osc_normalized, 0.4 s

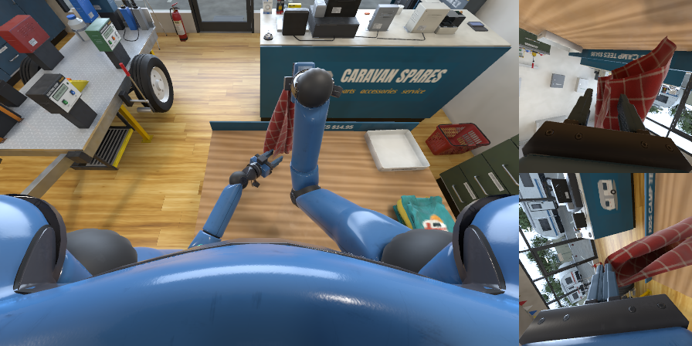R 614 -114 523, 86 0 -50, -50 0 -86, 2. L 537 -74 208, 68 -70 -24, 70 71 -8, 46. Base. Head 0 62. Camera 95 0 873, 47 0 -88, 0 -100 0

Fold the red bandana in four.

[0.000, 0.000, 0.000, 0.000, 0.000, 0.000, 1.00, 0.001, 0.003, -0.001, 0.000, 0.000, 0.000, 0.26, 0.000, 0.000, 0.000, 0.000, 0.000]
